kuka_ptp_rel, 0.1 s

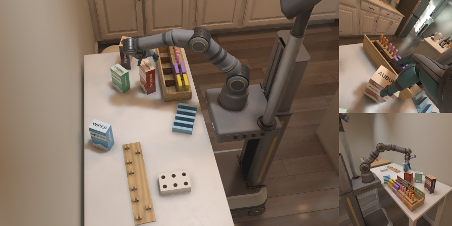R joints 17 38 1 72 -33 94 152, 453 -236 191, 9 -24 -97, -93 -36 0, 75, tips 13 -5 105, 17 83 106, 3 82 106. Torso joints 575. Base. Camera 534 1112 1373, -9 -64 -76, -99 14 1

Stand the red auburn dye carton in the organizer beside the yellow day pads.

PTP_REL {A1 -0.07, A2 0.17, A3 -0.01, A4 0.19, A5 0.04, A6 -0.28, A7 0.24}
GRIP(74.5)
